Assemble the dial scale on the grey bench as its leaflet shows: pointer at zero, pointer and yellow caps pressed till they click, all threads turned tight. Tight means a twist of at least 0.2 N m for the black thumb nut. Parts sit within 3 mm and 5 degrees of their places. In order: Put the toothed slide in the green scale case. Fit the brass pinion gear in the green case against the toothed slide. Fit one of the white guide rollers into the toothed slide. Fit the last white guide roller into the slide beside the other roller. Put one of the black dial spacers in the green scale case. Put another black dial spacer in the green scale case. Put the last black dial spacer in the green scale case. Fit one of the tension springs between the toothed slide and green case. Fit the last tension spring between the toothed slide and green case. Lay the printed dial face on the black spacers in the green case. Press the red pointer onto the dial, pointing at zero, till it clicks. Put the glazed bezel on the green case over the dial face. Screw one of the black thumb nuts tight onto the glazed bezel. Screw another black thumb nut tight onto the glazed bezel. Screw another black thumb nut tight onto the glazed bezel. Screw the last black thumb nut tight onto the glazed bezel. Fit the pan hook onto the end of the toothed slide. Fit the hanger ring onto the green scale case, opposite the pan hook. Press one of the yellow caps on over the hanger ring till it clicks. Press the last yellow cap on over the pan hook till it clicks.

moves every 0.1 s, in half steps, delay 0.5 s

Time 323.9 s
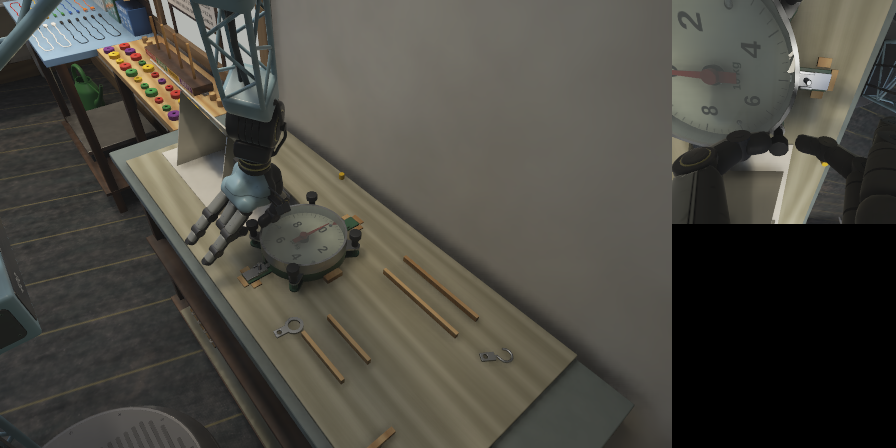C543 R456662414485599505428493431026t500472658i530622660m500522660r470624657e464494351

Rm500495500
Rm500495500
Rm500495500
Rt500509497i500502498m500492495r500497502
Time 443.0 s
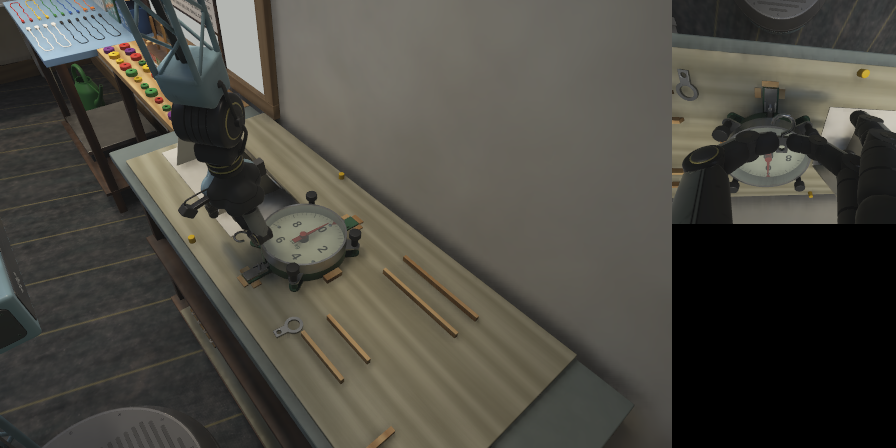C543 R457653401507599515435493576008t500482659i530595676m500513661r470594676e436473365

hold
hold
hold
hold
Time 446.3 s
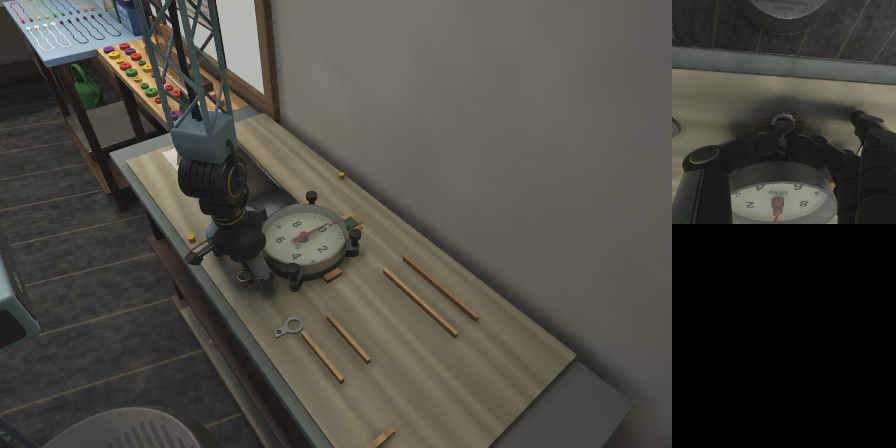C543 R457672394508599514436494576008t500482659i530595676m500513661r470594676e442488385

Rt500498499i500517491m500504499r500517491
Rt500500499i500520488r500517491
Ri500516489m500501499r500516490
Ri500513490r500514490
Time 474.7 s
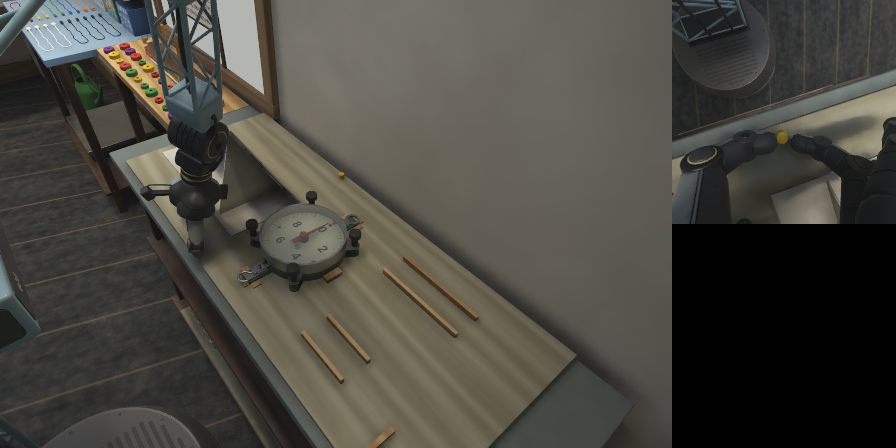C543 R419673419474597500469492595013t500480658i530624657m500517660r470625657e448496387

Rt500504497i500494505m500493496r500495505
Rt500504498i500494505m500494497r500494505
Rr500495504
Ri500496503m500493496
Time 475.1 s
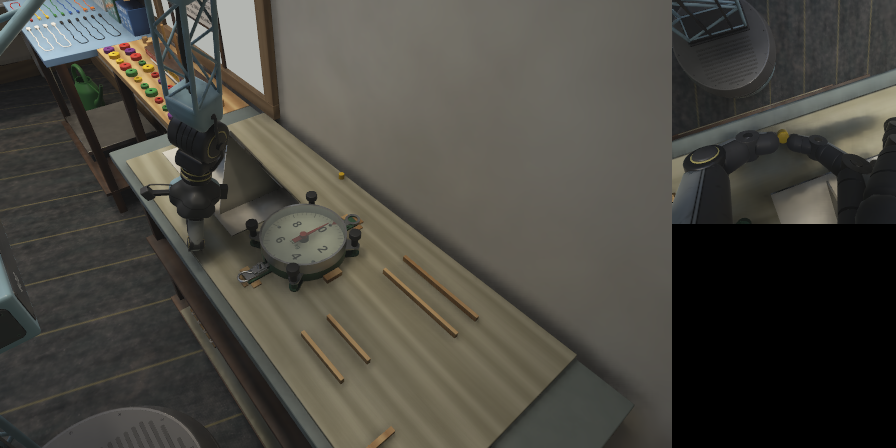C543 R419673419474597500469492595008t500482659i530624657m500513661r470625657e448495387

Rt500505498i500496503m500492496r500496503
R500496500i500495504r500496503
R501482498t500506497i500495504m500491495r500495504
R503460499
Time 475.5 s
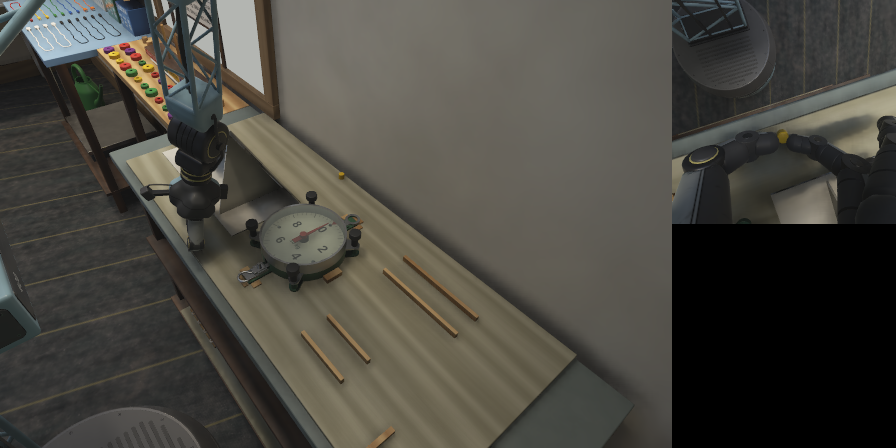C543 R419673419474597500469492595008t500482658i530618662m500513661r470618663e448496387

R504432500t500507496i500496503m500489494r500496503
R508408501
R510390502i500497502m500487493
R512380503e444416421
R513374501t500508495i500498501m500486492r500498501
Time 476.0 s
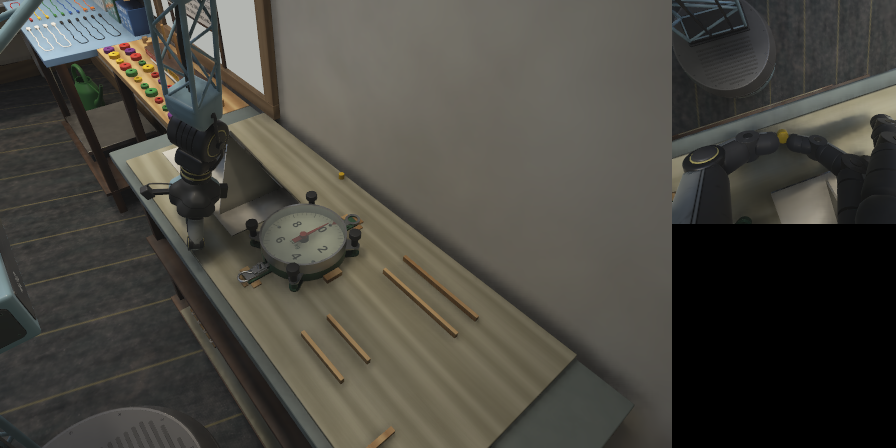C543 R420671419474597500469492595007t500482658i530613666m500513661r470613666e447492384

R512374503t500509495i500497502
R513374501499498502500i500497502m500485491r500497502
R514374502t500510495i500496502m500484491r500496502
R520376504t500510494m500483490r500495503
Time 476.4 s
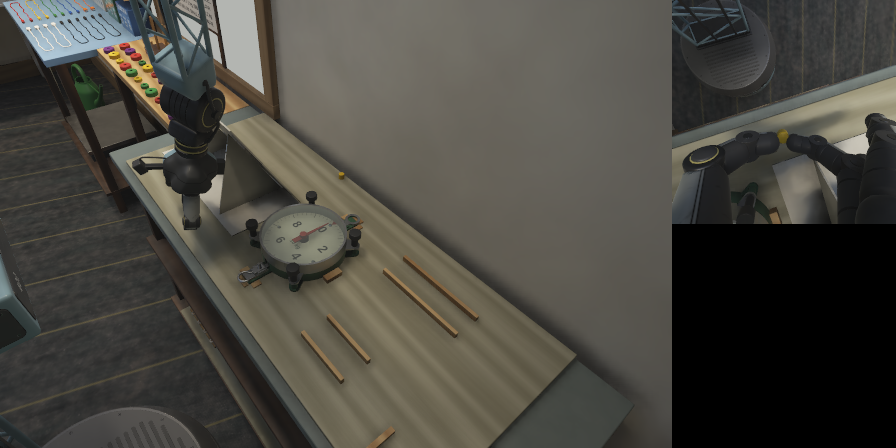C543 R421651419475597501469491595007t500482658i530609669m500513661r470610668e437476370

R532380507t500511494i500497501m500482489
R558402511i500495502r500495502
R584430516499498502500t500512493i500495503m500481488r500496502
R609470519497496501500i500495503m500480488r500495502
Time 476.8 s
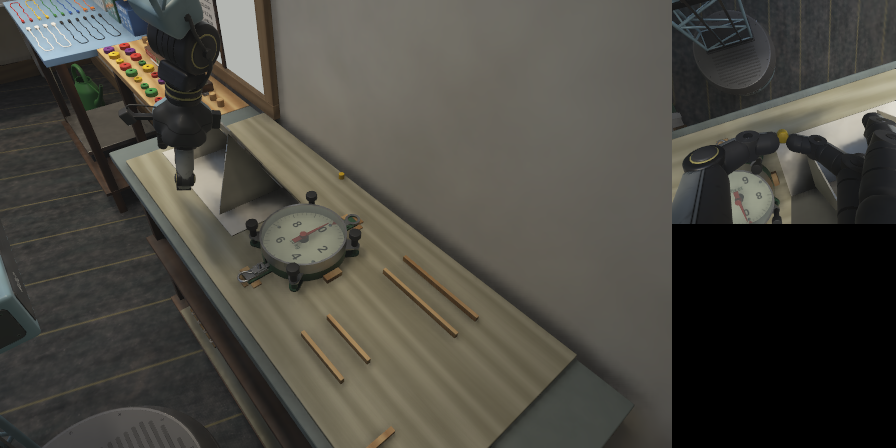C543 R424625420475597501468491594007t500482658i530606671m500513661r470608670e421461354

R622504520497496501500i500496502m500480487r500495502
R619536521499498502500
R612558518500498500500i500497501r500497502
R597578516500498500500
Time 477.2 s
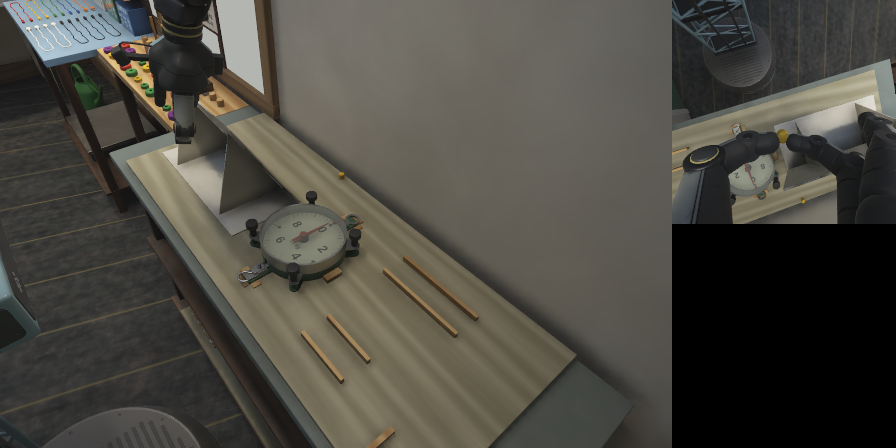C543 R433602421475597501468491594007t500482658i530601673m500513661r470602673e413456346

R586592516501498498500
R583600515501498498500
R581600514501498498500
R581600514501498498500
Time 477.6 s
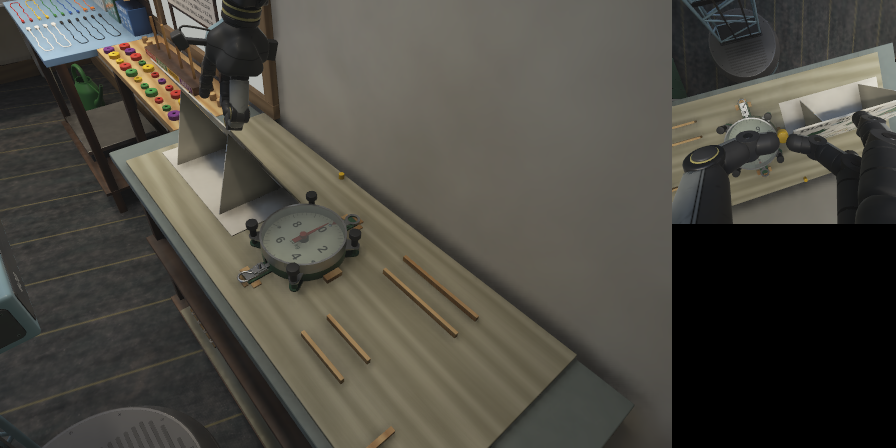C543 R456604426474597499466491594007t500482658i530596675m500513661r470597675e431465350

R581602514502498496500
R582602512502498496500
R582600512
R577596512501498498500
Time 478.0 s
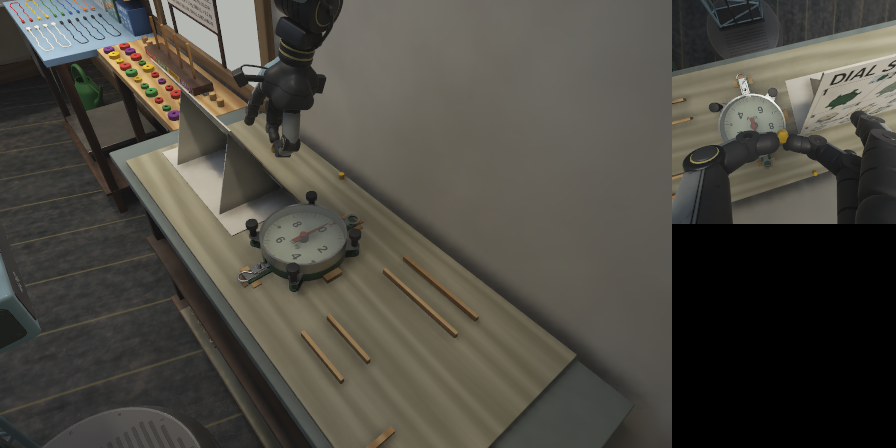C543 R475622429473596498464492593007t500482658i530595676m500513661r470596676e449481357

R568588513
R553570509501498498500
R538552507
R526538504
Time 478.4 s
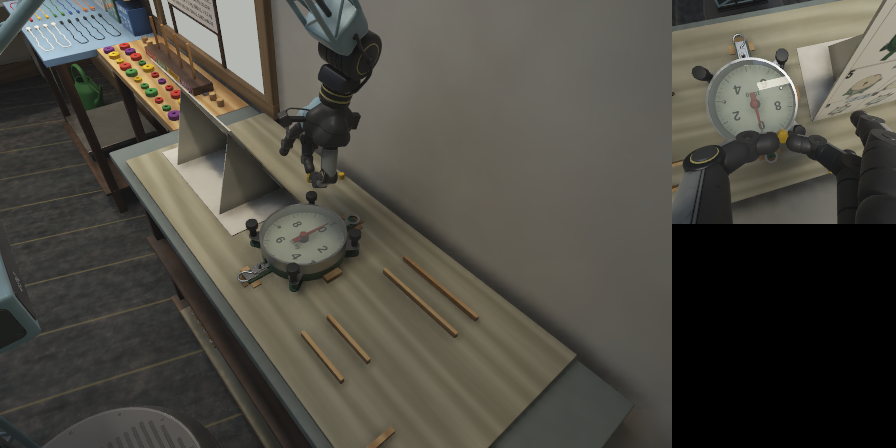C543 R491643432474596498463492592007t500482658i530595676m500513661r470595676e464499364

R516530502
R508524501
R504520502
R502514501501500498500
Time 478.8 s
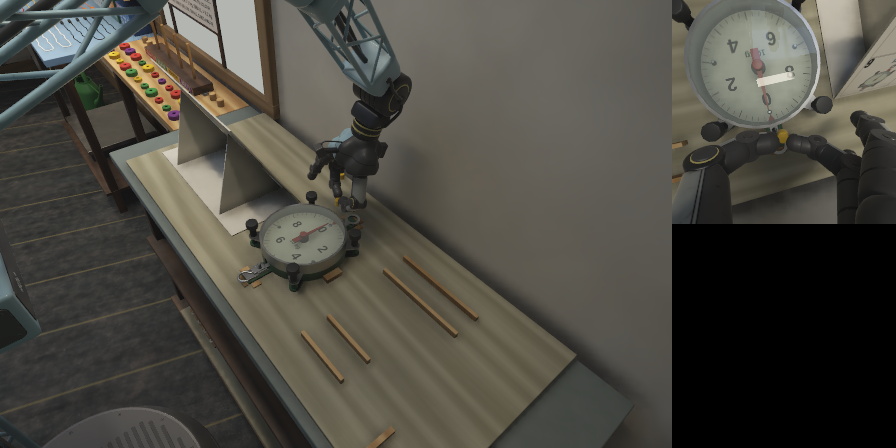C543 R504659434473596498461491592007t500482658i530595676m500513661r470595676e472515368

hold
hold
hold
hold
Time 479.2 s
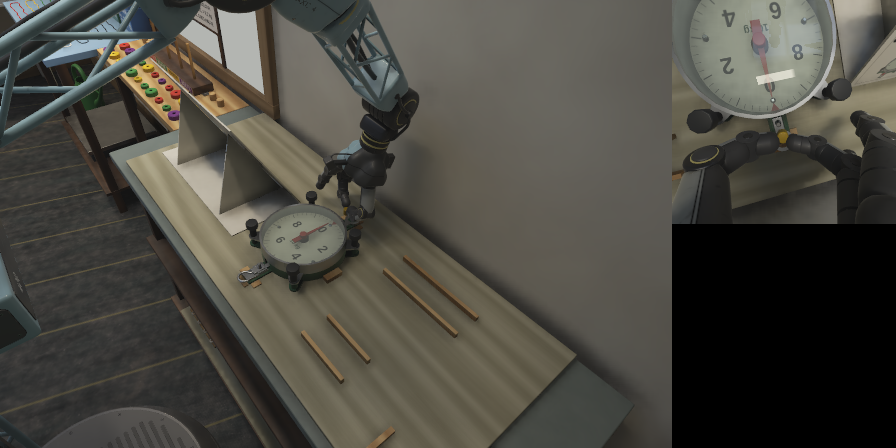C543 R507665434474596498461491592007t500482658i530595676m500513661r470595676e474518369

hold
hold
R489500489
R482502482
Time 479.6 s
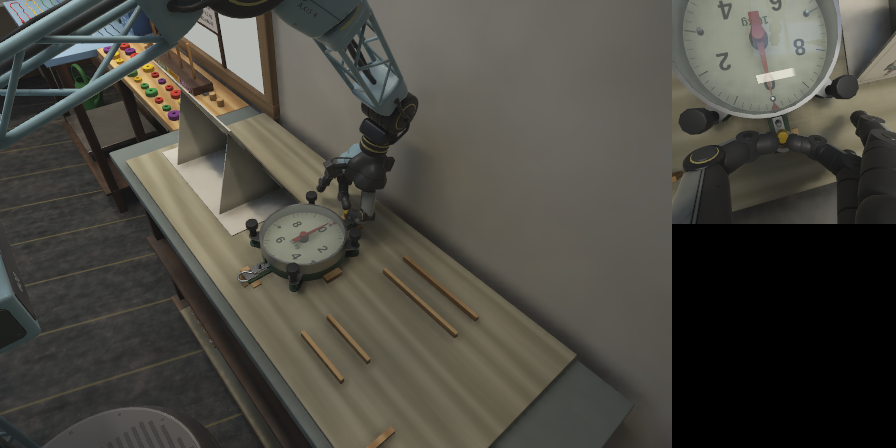C543 R508666435474597498461491592007t500482658i530595676m500513661r470595676e474519369

R485502485
R493504495
hold
R500504500
hold
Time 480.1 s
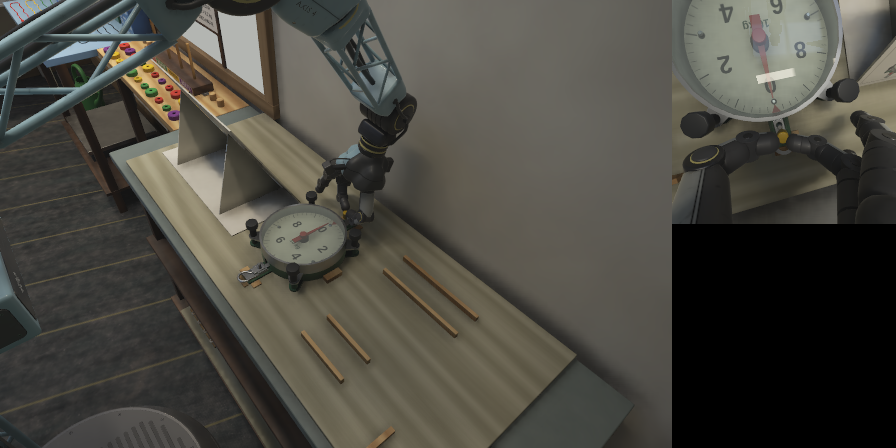C543 R506667433475597498461491592007t500482658i530595676m500513661r470595676e474518368

R502504501
hold
R500504500
R500508500
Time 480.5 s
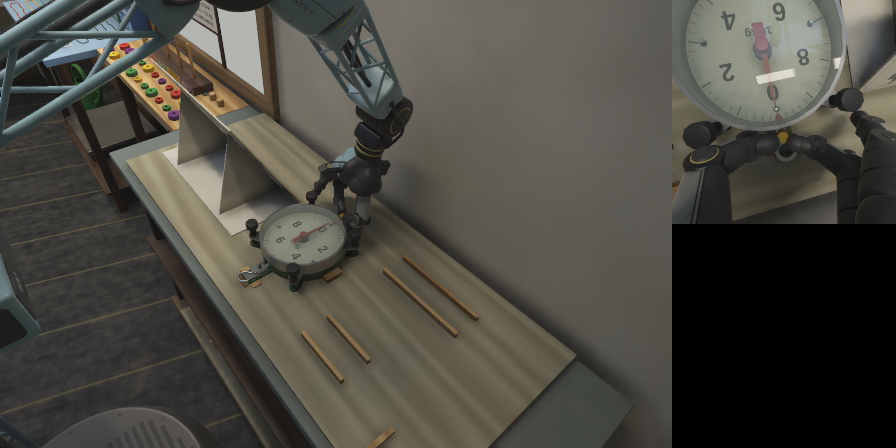C543 R505667432475597498461491592007t500482658i530595676m500513661r470595676e474518368

R500512500
R500510500
hold
hold
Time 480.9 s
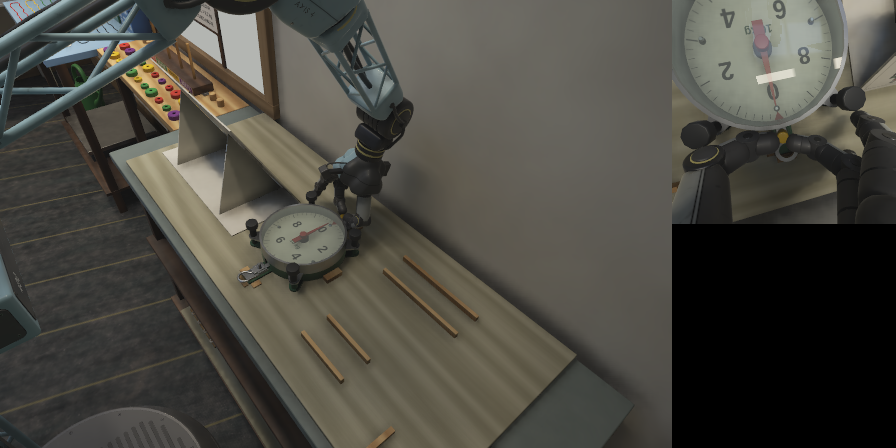C543 R505668432475597498461491592007t500482658i530595676m500513661r470595676e474518368

hold
hold
R500504500t500515491m500475483r500499500
R500508500t500516491m500474482
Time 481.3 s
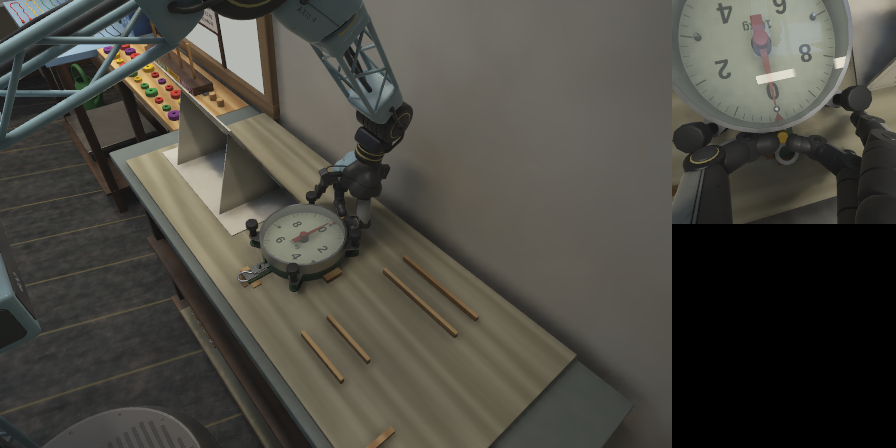C543 R505670432474597498461491592007t500482658i530595676m500513661r470595676e475520369

R500510500t500516490
R500510500
R500514500
R498516499
hold
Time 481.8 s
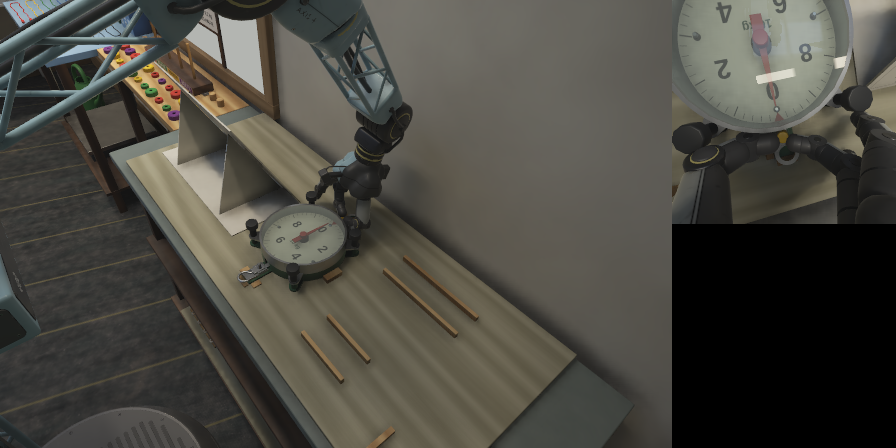C543 R505670432474597498461491592007t500482658i530595676m500513661r470594676e475520369

hold
hold
R498510499
R498506499
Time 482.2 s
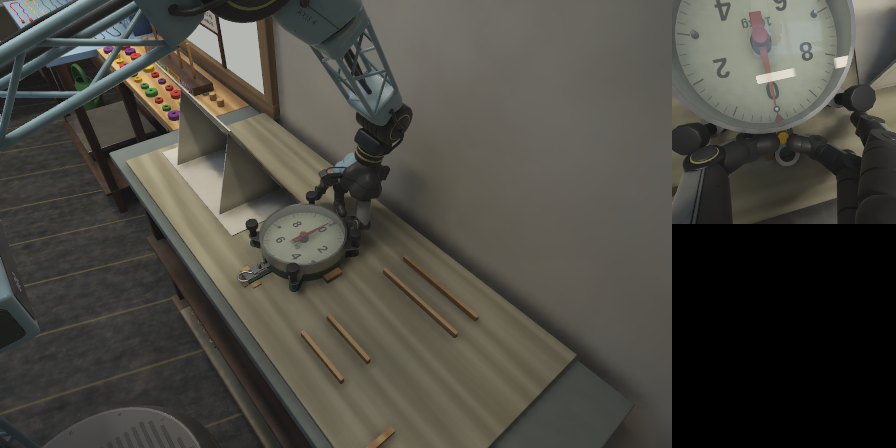C543 R505671432475597498461492592007t500483658i530595676m500513661r470594676e475520369

R498502499
R500498500
R500496500
hold
R498494499
